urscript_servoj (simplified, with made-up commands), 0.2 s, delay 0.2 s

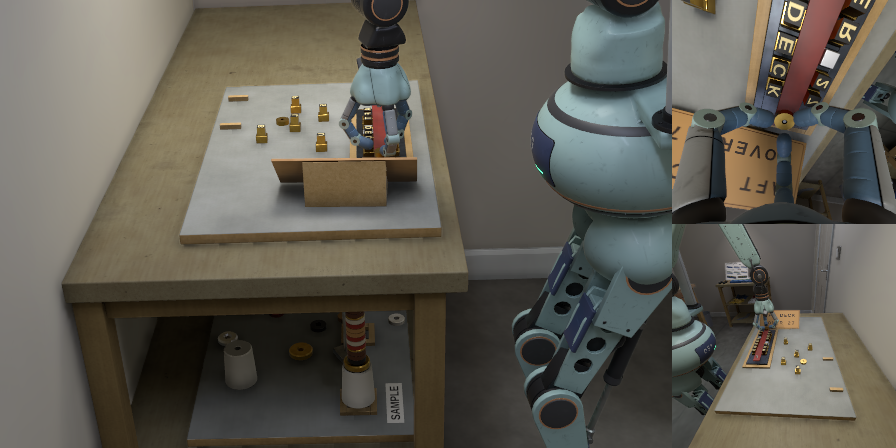R joints -15 26 127 -3 23 -149, 373 99 55, 1 0 -100, -97 23 -1, 25, tips 0 -21 133, 18 10 133, -18 10 133. Torso joints 316. Base. Camera 390 1538 722, 4 -87 -49, -100 -2 -4
servoj([-0.2558, 0.4492, 2.2090, -0.0589, 0.3997, -2.6002])
rq_move(210)
set_thumb([0.000, -0.021, 0.133])
set_index([0.018, 0.010, 0.133])
set_middle([-0.018, 0.010, 0.133])
set_torso([0.316])
set_base([0.000, 0.000, 0.0000])

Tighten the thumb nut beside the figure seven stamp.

servoj([-0.2549, 0.4610, 2.2122, -0.0571, 0.3818, -2.9157])
rq_move(227)
set_thumb([0.000, -0.016, 0.133])
set_index([0.013, 0.008, 0.133])
set_middle([-0.014, 0.007, 0.133])
